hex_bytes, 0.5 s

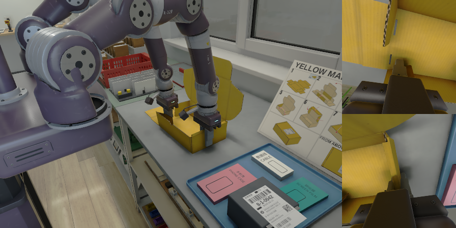R 98 516 726, 0 100 0, 54 0 -84, 13. L -40 516 889, 3 100 2, 54 0 -84, 0. Base. Camera 1323, -3 48 88, 100 6 0

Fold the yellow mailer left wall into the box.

800800800800800800FFF7598B27FD7F47F77FDFFC800800800
